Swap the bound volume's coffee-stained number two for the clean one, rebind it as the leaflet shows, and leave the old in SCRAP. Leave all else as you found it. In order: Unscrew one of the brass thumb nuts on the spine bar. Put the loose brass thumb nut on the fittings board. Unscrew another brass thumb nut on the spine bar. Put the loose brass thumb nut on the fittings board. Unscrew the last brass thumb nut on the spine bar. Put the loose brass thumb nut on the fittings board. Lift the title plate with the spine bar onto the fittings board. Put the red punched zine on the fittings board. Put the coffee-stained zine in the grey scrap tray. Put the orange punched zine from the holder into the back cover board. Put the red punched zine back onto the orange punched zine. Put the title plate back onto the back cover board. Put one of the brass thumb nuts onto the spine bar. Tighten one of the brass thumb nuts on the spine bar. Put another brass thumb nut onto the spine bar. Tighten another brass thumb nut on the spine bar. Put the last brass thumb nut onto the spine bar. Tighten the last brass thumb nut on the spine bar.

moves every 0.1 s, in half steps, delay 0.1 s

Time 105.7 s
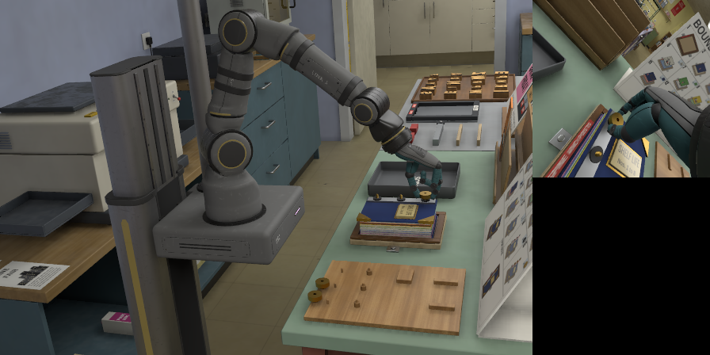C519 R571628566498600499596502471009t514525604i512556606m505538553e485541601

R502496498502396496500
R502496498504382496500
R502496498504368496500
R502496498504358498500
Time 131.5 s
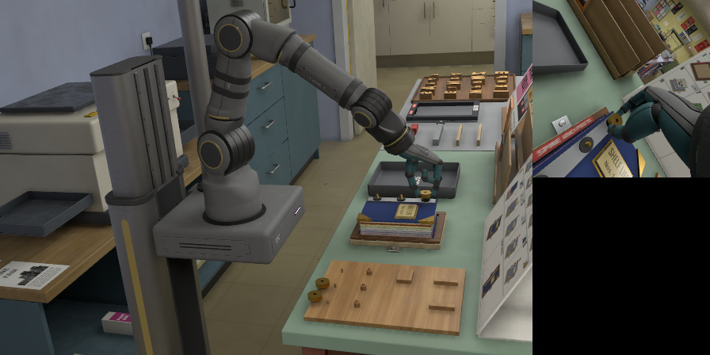C519 R571627566498600498600502507009t513525604i513555605m505537553e484541591

R502496496506356498500
R502496496506354500500
R502496496506354500500
R500498496504354500500
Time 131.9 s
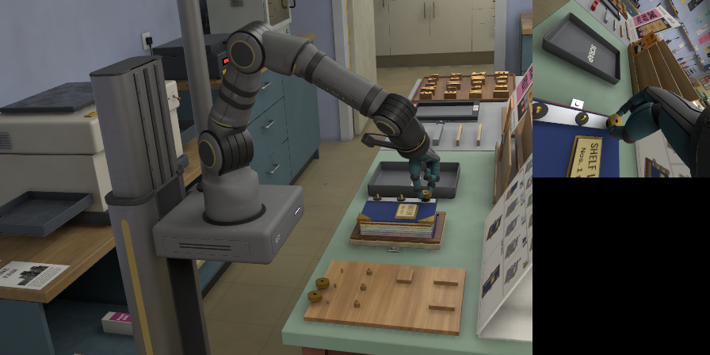C519 R571627566500600498569502573010t513524604i514555605m505537553e492548577

R500498498504352502500
R500498498502352502500
R500498496502354502500
R500498496502366502500
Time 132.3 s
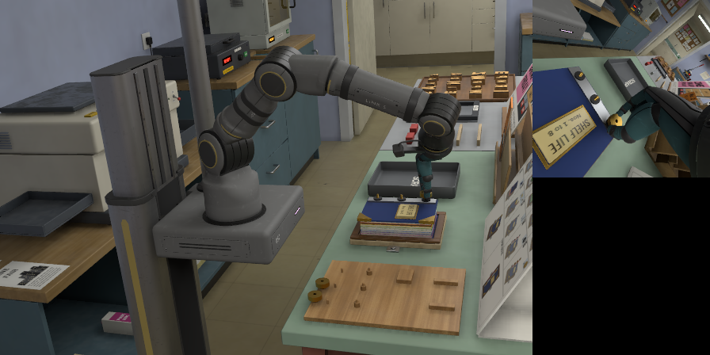C519 R571627566501600499495501600009t513524604i514555605m505537553e505561569

R500498498502384504500
R498498498502418504500
R498498500502452504500
hold
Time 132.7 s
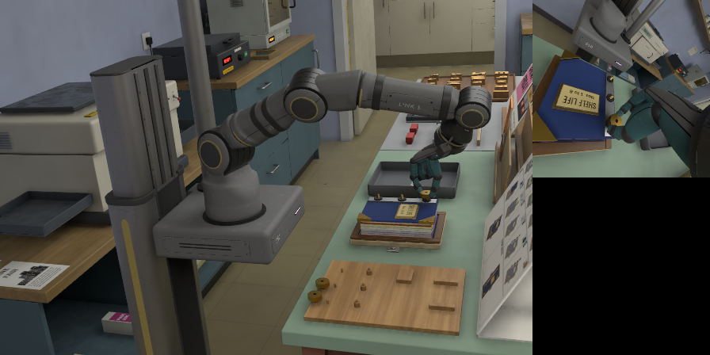C519 R571627566501600500435501576009t513524604i514555605m505537553e516573571

hold
R498498500500498500500
hold
hold
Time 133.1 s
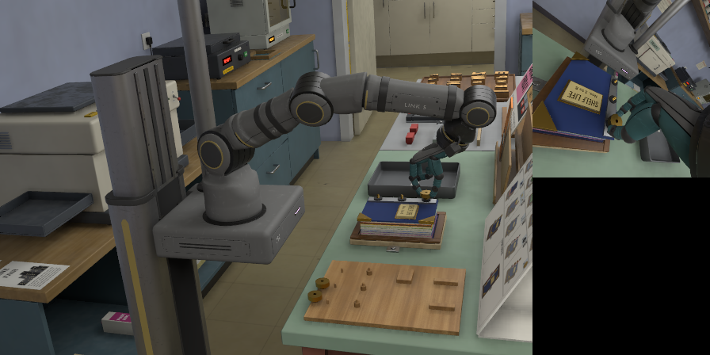C519 R571627566500600500428500570010t513524604i514555605m505537553e518574572

R500498498500516500500t501511497m500500499
R500498498500534500500t500505499i500494499
R500498498500560500500t500499500i500501500m500500501
R500498498500582500500i500501500m500500501
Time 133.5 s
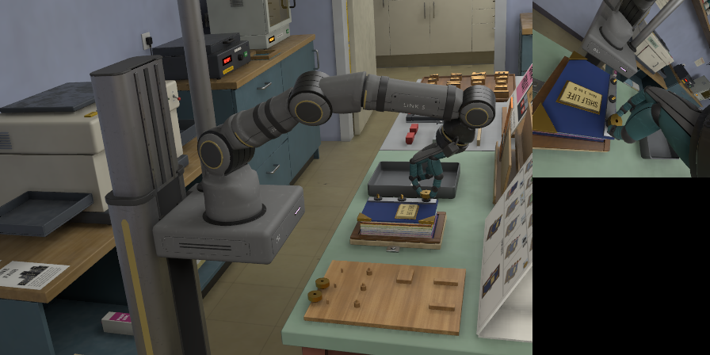C519 R571627566500600500433500574010t513524604i513555605m505537553e517573571

R500498500500606500500t501498500i501502500
R500498500500626500500t501498500i500502500
R498498500500638498500t501497500i500502500
R498498498500644498500i500502500
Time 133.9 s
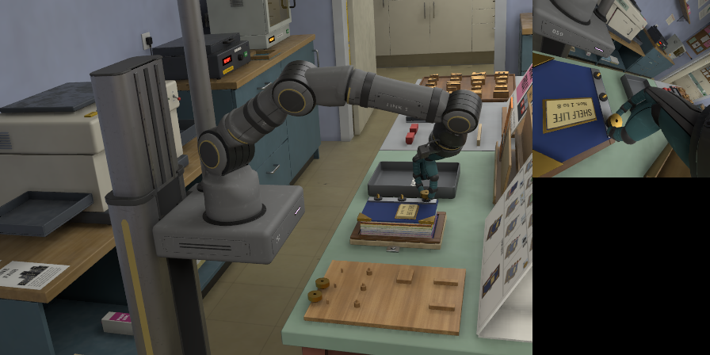C519 R572627566500600499476501597014t513521604i514558606m505537554e509566568

R498498498502646498500t500498500m500500502
R498498498502648500500i500501500m500499505
R498498498502648500500m500500505
R498500498500646500500i499501500m500500505
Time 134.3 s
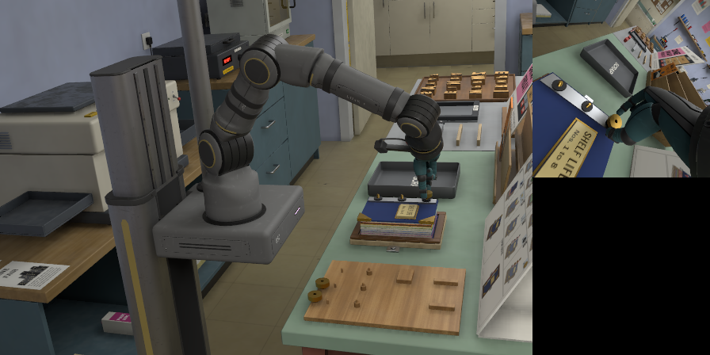C519 R572627566500600500551501586017t513519604i514560606m505537556e495552573

R498500498500644498500m500500504
R498500498498640498500
R498500498498624498500
R500498498498604498500m500500501
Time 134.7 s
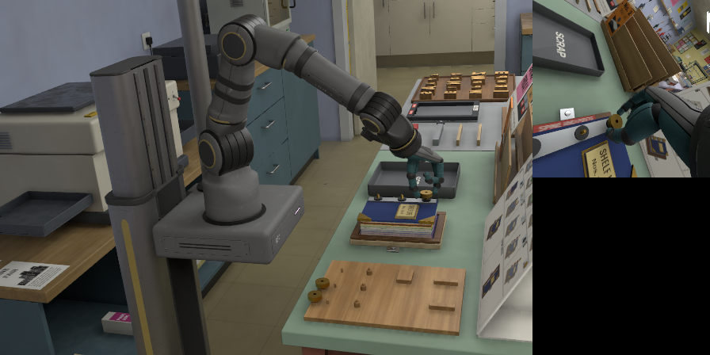C519 R571627566499600500597501524017t513519604i513560606m505537561e485543586

R502496500498586498500e490490554
R502496500500578498500m500500501
R502498502500576498500
R502498500500578498500e510500538
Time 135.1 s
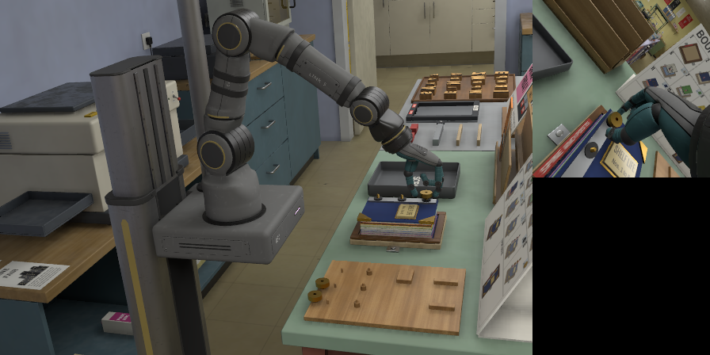C519 R571627566499600500596501472017t513519604i513561606m505537562e483541595

R504498498498578498500
R504496498498588500500
R504496496496608500500e546514546
R502496496496628500500
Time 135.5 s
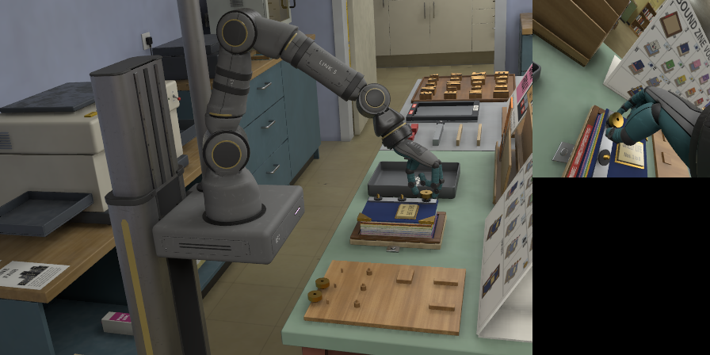C519 R571627566499600501576501436017t513519604i513561606m505537562e485541601

R502496496496640500500
R502496498496646500500
R500498500498646500500
R500502502498646500500
